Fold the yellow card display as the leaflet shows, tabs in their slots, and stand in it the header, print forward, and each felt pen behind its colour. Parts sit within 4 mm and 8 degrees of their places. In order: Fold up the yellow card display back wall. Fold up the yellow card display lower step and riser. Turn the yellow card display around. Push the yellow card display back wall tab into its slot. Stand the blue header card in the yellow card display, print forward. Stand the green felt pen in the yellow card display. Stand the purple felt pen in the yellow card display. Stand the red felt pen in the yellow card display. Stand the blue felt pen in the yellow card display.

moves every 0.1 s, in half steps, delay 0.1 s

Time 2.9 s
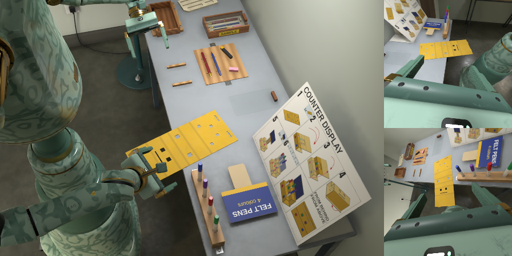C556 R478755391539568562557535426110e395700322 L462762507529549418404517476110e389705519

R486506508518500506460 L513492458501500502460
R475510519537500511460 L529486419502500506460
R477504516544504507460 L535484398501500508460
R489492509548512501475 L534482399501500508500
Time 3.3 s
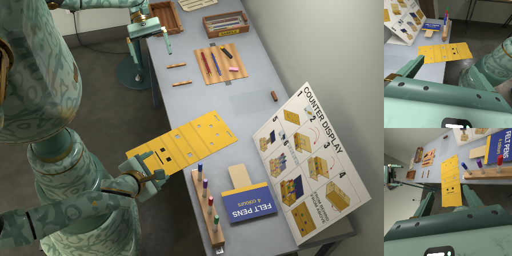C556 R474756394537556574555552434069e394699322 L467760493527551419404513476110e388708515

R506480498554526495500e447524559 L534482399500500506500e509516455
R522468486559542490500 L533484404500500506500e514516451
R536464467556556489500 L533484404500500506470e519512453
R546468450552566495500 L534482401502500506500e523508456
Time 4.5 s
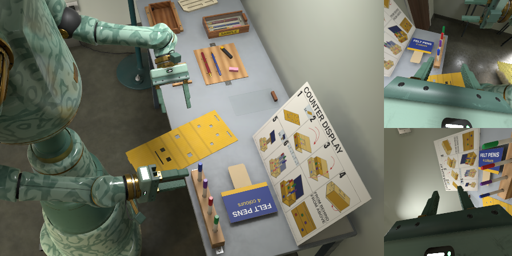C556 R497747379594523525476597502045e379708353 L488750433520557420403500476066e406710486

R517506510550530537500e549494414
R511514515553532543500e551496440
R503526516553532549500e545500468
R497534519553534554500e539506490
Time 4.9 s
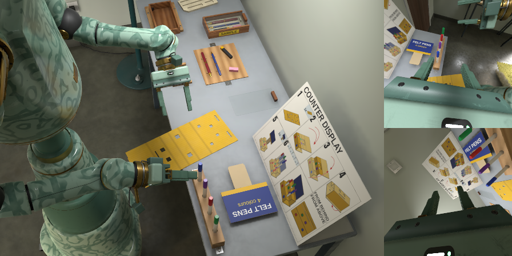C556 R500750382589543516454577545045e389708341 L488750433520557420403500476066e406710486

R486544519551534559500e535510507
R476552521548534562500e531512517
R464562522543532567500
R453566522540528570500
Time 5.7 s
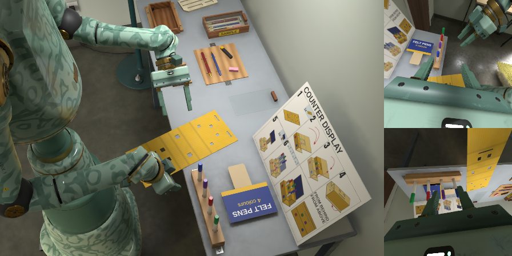C556 R482774391523591533454480586045e403712347 L488750433520557420403500476066e406710486

R436514529546502569500
R446494531552500563500
R462472529559498553500e546496496
R478452525566500544500e545496499
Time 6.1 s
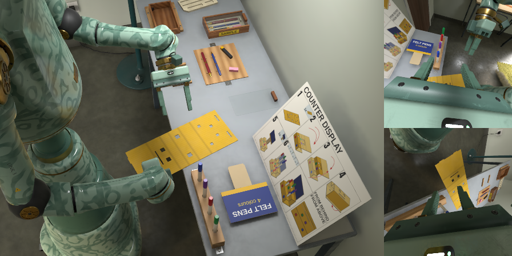C556 R470774397483575564474434570045e412711346 L488750433520557420403500476066e406710486

R495434519573504534500e543494499
R510426513571506524500
R513448505547506513500
hold
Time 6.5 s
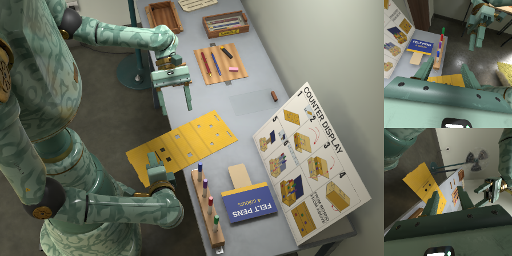C556 R471761400475536590490407534045e420710345 L488750433520557420403500476066e406710486

hold
hold
hold
R500506500e502504495 L500506500e501506502
R500514500e505510485 L500516500e502516510
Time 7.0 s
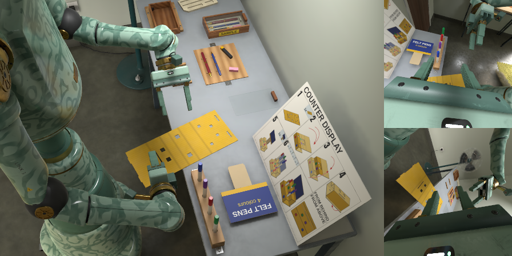C556 R471761400475534591491406533045e420710345 L488750433520557420403500476066e406710486

R500526500e505522481 L500526500e503526516
R500536500e506532482 L500534500e503536518
R500544500e506536484 L500544500e503542516
R498552501e509538490 L500552500e504542516
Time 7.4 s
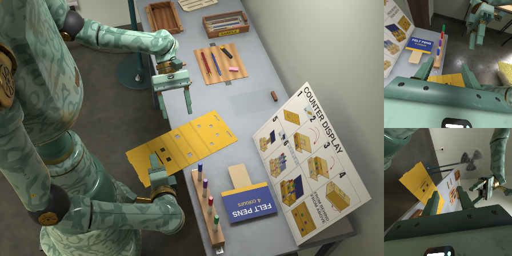C556 R471768400475534590491406533045e421716342 L488757433520557420403500476066e406717489

R499552498e510538492 L500552500e504540514
R500546500e506538493 L498546501e502542510
R500542500e504538494 L498542501e501542508
R500538500e501540493 L498538501e502542510
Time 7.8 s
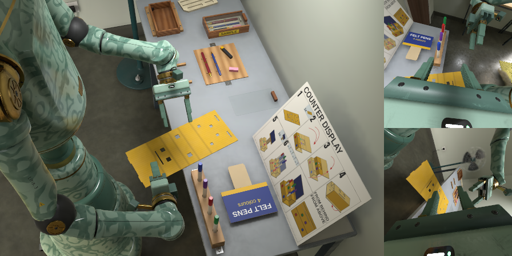C556 R471778400475534591491406533045e423724340 L488768433520557420403500476066e407726492

R499540498e501540493 L500538500e502542510
R498542501e503540492 L500542500e502542510
R498540501e503540492 L500542500e502542510
R500540500e504540494 L500542500e502542510
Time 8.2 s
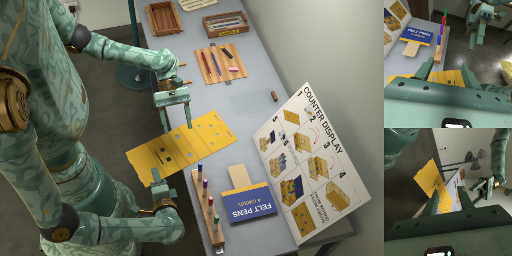C556 R471787400475534590491406533045e423733339 L488777433520557420403500476066e407735494

R499540498e504540494 L500538500e502542510
R500542500e504540494 L500540500e502542510
R500542500e504540494 L500540500e502542510
R500540500e504540494 L498540501e502542510
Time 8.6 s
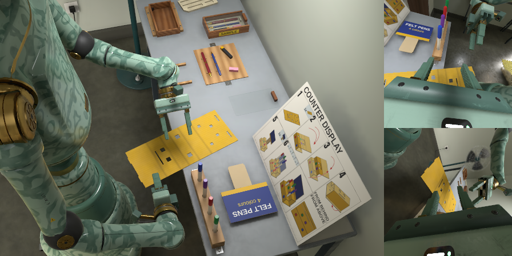C556 R471796400475534590491406533045e424741337 L488785433520557420403500476066e408744496

R498540501e504540494 L498540501e502542510
R498540501e504540494 L500540500e505542511
R500542500e503540492 L500542500e505542511
R500540500e505540491 L500542500e505542513
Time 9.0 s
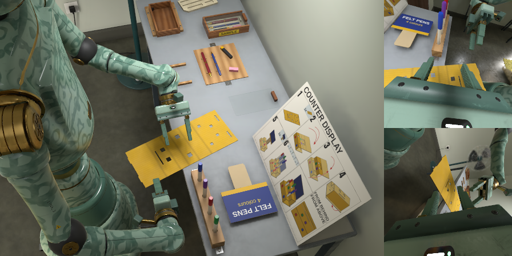C556 R471805400475534591491406533045e424749336 L488794433520557420403500476066e409752498

R500538500e504538490 L500538500e504540516
R500530500e501536487 L500528500e506538519
R500520500e501526487 L500518500e506528519
Re502512490 L500508500e506512515
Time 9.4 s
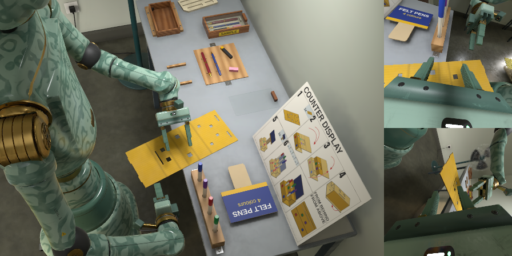C556 R471812400475534590491406533045e425757333 L488801433520557420403500476066e410760502

Le503500507
hold
hold
hold
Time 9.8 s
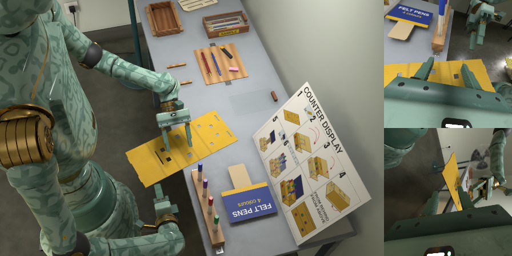C556 R471813400475534591491406533045e425757333 L488802433520557420403500476066e410760503

L498538501
L496572502
L496570500
L498546501502500499500
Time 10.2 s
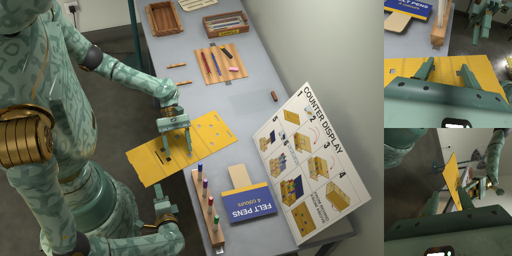C556 R471813400475534591491406533045e425757333 L487812433519557420403500476066e411761499

L498526501
L501512502
L500504504500504500500
L498500510500508500500
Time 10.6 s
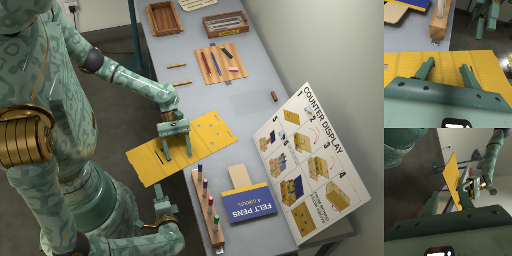C556 R471813400475534591491406533045e425757333 L487816433519557420403500477066e412761498

L495502519500516500500
L492502527501522502500
L492502532503528501500
L491502534502528499500
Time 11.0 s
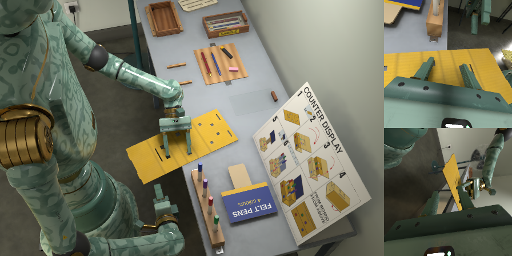C556 R471813400475534591491406533045e425757333 L486816438507557418400500492066e417758500

L491500536503528501500
L492500532501526502500
L496500521501518502500
L499496507
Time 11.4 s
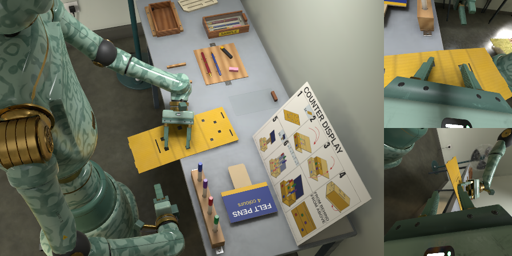C556 R471813400475534591491406533045e425757333 L485816445492557418400500509066e424754501

L501468502
R497500503 L499438503500500496500
R494500522 L498440516501508476500
R487500542 L498460531499516457500
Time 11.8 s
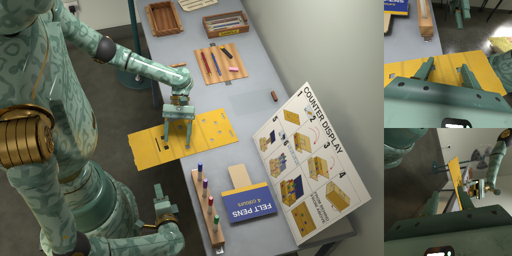C556 R470813402475534590491406533045e425757333 L485807446494558419401507512066e420755506

R485500552502500499500 L500472541497518447500
R486500554 L499474544496518445500
R486500554 L498472542497520447500
R486498549 L499472539499520446479
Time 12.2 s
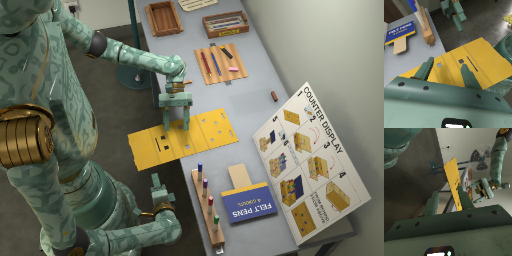C556 R467813413475534591491406532045e423760338 L484801455505557418414544525066e412756513

R492498532 L499472539498520444500
L497472540498520444500e465508510
L497472540497520447500
R499500498 L499470539497520447500
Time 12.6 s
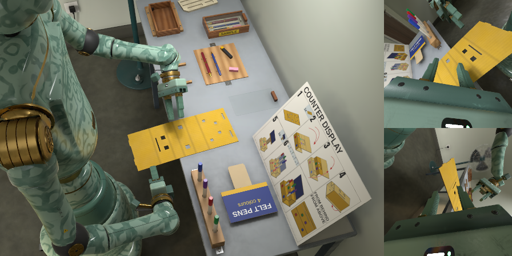C556 R466813417475534591491406532045e422760340 L484795463515551416442574535045e404757516

L499470539499518446500
L497472540499518446500
L497470540498520444500
L497470540498520444500
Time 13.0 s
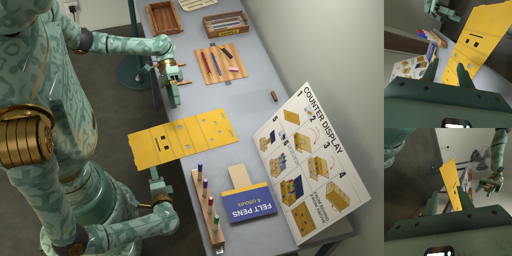C556 R466813417475534591491406532045e422760340 L484789472523543412481590539045e400757518

L497470538499520446500e493502499
L495472535499518451500
L496482521498512468500
hold
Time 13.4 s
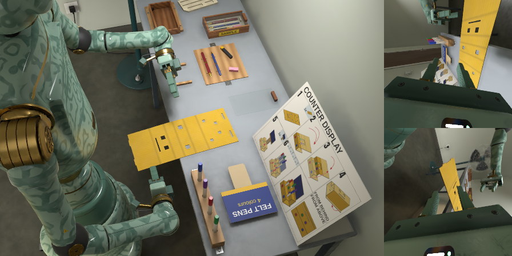C556 R466813417475534591491406532045e422760340 L483783479525533409517591538045e398758519

hold
L500500500500500500500
hold
hold
R495510519518496506485
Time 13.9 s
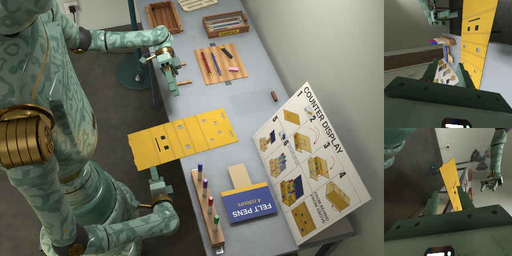C556 R466813417475534591491406532045e422760340 L483783479525533409518591538045e399757519

R489520537534492509500
R488522544540492512500
R489518541537494511500
R484512546527496508500
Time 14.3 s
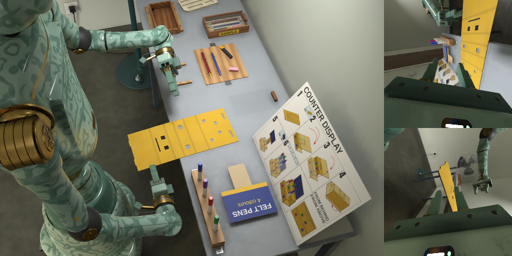C556 R464817425469507595497400506030e432762356 L483783479525533409518591538045e399758519

R478508557514498503500
R482506549
R490504524500498500470
hold
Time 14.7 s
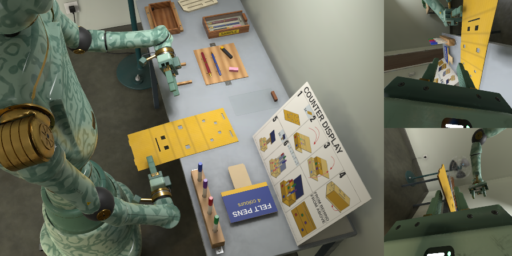C556 R460818434467500594499400499016e436762366 L483783479525533409518591538045e399757519

hold
hold
R500500500
R503484501499504498500
R503460501501510493500
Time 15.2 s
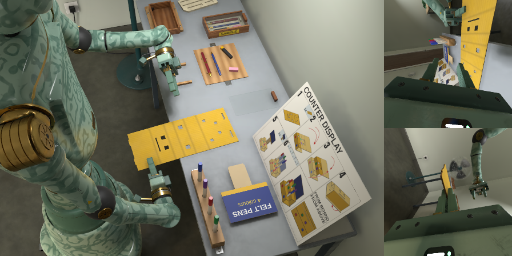C556 R461818434467500594499400499002e434762365 L483783479525533409518591538045e399757519

R500442500504516488500
R500432506506520484500 L509498507501508502500
R502424514506520482500 L527496517500518504500
R501420528505522481500 L527496519500516504500
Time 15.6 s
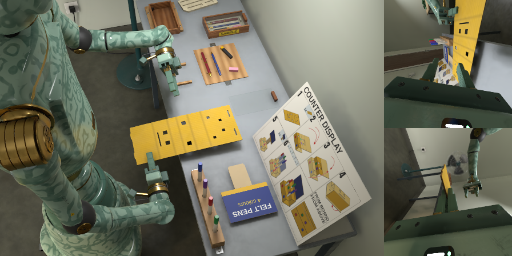C556 R461806435478501598489401499002e418765354 L485783480521533408519591537045e405755520

R501422539507522480500 L514498512
R498444531507516486500 L499498503501502502500
R497474514504508494500
L502500499
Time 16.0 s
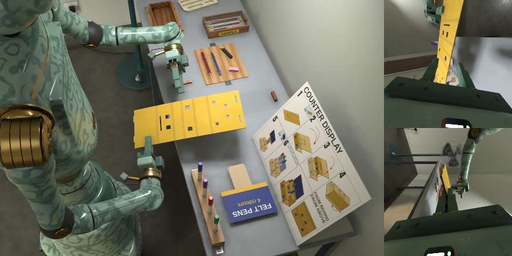C556 R461792442491500600478403498002e408765354 L487783482515533407519592536045e409753521

hold
hold
hold
hold
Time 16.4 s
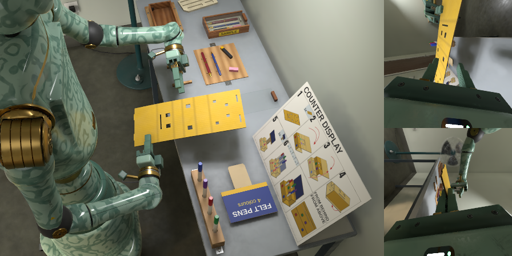C556 R461792442492499600477403497002e408765354 L488783482515533407519592536045e409753521

L503506486483504501480
L505510472463508500500
L507512465455510501500
L506510463460510502500
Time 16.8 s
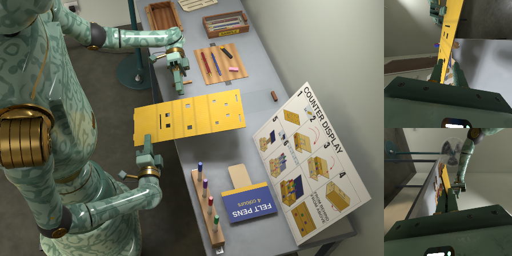C556 R461792442492499600477403498002e408765354 L488784479512517402519596519025e417753516

L505506450472508501500
L506504441
L503502460498500501500
L500502485501500502475
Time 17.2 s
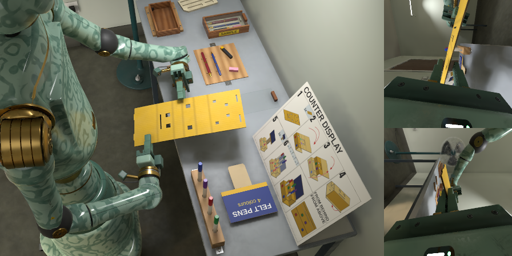C556 R462792442492499600478403497002e408765354 L490786468507500400519598502025e423753509

L500500500500500500500
hold
hold
R500494500499502503500 L500496500500500496500
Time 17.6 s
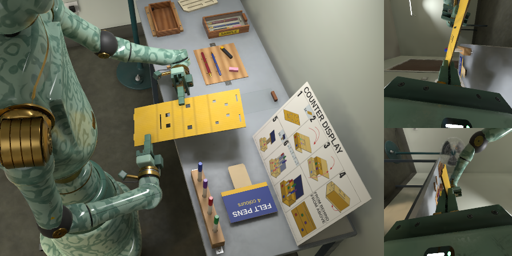C556 R462792442492499600477403498002e408765354 L490786468507500400519598501002e423753509

R502478504499500522500 L502480504503500475500
R506458508498500546500 L503462507504498453500
R509446511498500557500 L503454512504498442500
R513444510499500559500 L502452510503500440500
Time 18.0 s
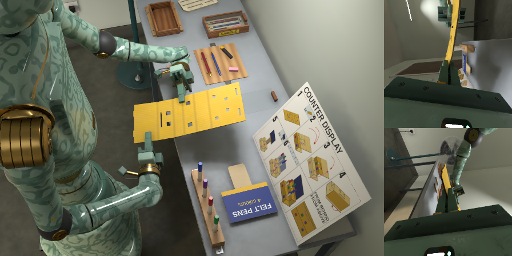C556 R462787443492500600499400500002e409764350 L490781469507501400540591504002e420754510

R517444510499500559500 L504452509504500438500
R522444510497500560500 L504452509504500438500
R524442511497500560500 L502452510504500438500
R528442510497502560500 L502452510503502440500
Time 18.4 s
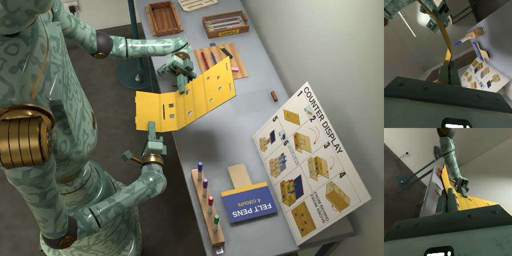C556 R466775445491500600541409503002e417763344 L491771471508501400576565507003e418755510

R531442511497502560500 L502452510503502440500e504502490
R533442512497502560500e547488487 L502450510503502440500
R535440511497502560500e550486490 L501452508503500440500
R537438511497502560500 L501450508502502438500
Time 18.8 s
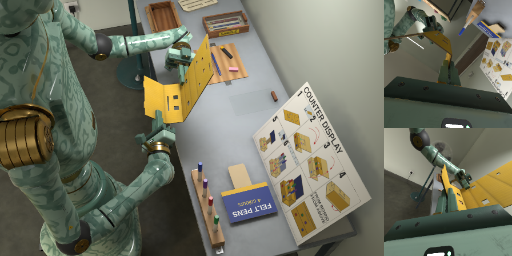C556 R472763448491500600575434507002e428760341 L492760473508501400596526508003e419755508

R540438512499502559500 L504452509502502438500
R540436512499504559500 L504450509503502440500
R540436512497504560500 L502450510503502440500
R537442511497502555500 L501454508503502445500
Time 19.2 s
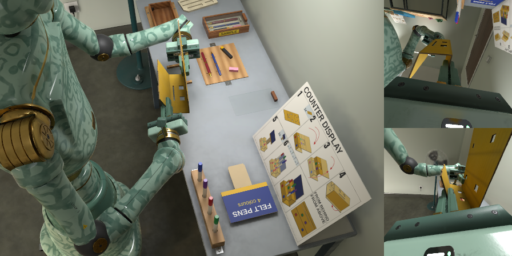C556 R480750450492500600596472508002e442754338 L493750475508501400598482508002e421755507

R524464505499502535500 L500470506501500465500
R509486501
hold
hold
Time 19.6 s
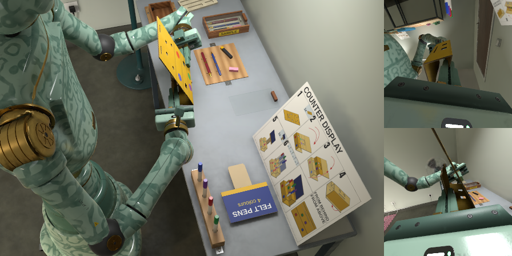C556 R484743452492500600599493508002e447751338 L494746476508501400592461507002e422754506

R502500499501502502500
R504506498502502504500 L500500500497502499500
R513538499500502515500
R522568500498504527500 L498498501
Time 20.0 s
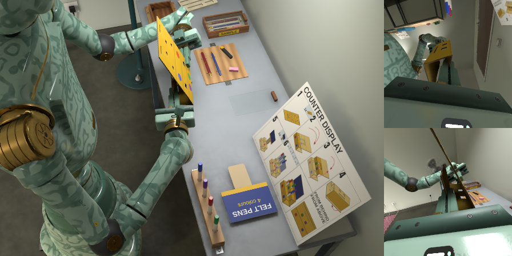C556 R484745452491499600599495509002e446752339 L494746476508501400592461507003e422754506

R520558500497504523500 L498496501498500501500
R506528500498504505500 L496500502498500505500
R481520495500504478500 L491514499498500520500e491504499
R458530494501504456500 L485530500497500540500e482508503
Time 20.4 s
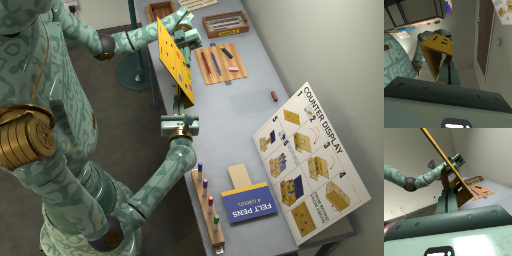C556 R487754452492499600600504508002e443754341 L494746476507500400593463507002e421754506

R447536492501502445500 L480538500495500550500
R445536493502502443500 L480542500496498552500
R448536494502500443500 L482542499496500554500
R448536494502500443500 L482542499498500553500
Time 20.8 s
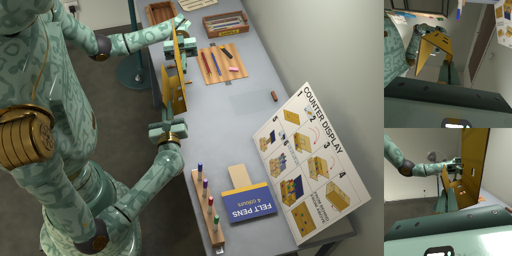C556 R476761451492499600594465507002e431759342 L490754475507499400600498507002e416756509

R449532493503500445500 L482540499498500553500
R454530493502500447522 L482540499497500549500
R471520497499500468500 L487526501498500531500
R488508498499500487500
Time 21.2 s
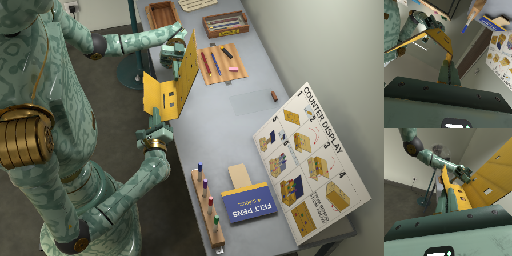C556 R466767449492499600574433505024e420762343 L486762475508499400594533507002e412757511

hold
R501500493
R502498458e489492474
R506492422499498503516 L497502499501500497500
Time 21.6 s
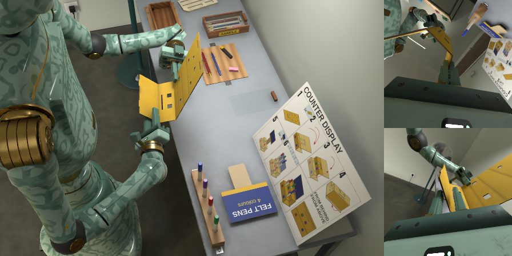C556 R466768448492500600572431505024e419761340 L486763475508499400593535507002e412757511

R514470429493490518500 L490520496502500480500
R522446460486478534500 L481542495504500457500e494512470
R528432484484472544500 L477554497504500446500e493514464
R530426489482470545500 L477554497505500446500e495512467
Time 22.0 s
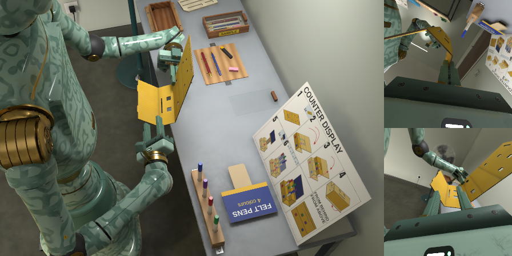C556 R469760436482505598581444518040e432753329 L484768475508499400599515508002e411759506

R528424488482470545500 L477554497505500446500e495510472
R526428489483474542500 L479548496505500450500e498508475
R517454493490484528500 L486530497502500469500
R506482498496492510500 L493512499502500488500
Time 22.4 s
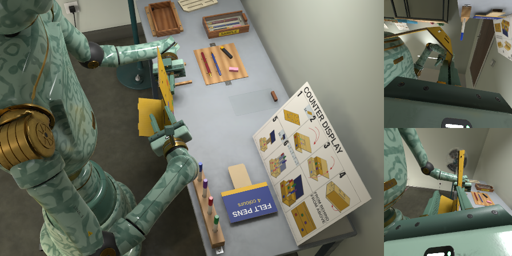C556 R475746434461508592588475540040e450743328 L479779474508500400597477508002e411760502

hold
hold
L500498500
hold
